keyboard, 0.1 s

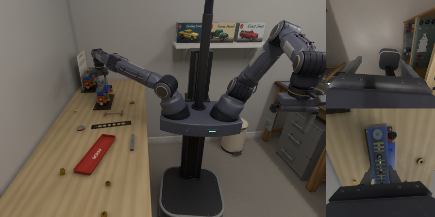R -456 544 1417, 0 100 0, 99 0 11, 44. L 429 375 574, 0 100 0, -100 0 7, 110. Base. Camera 697, 0 47 88, 100 -1 0

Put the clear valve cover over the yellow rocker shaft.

R> f2 x4
